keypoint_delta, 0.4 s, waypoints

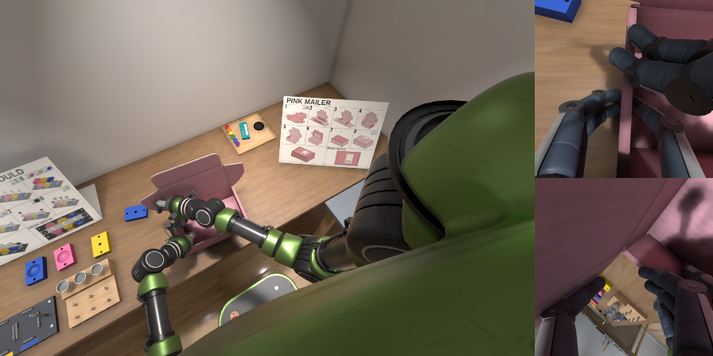R -363 803 296, -62 78 3, 71 58 -41, 49, tips 0 -34 145, 12 27 143, -12 36 146. L -323 878 240, -25 85 47, 91 4 42, 10, tips 0 15 148, 12 -13 145, -12 -12 146. Base. Camera 914, 0 87 50, 100 0 0

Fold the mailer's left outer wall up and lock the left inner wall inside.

R529474500493500503528517500t500503500i500514504m500504501 L500495502528502512471499486t500516496i500486501m500487501 B499500500
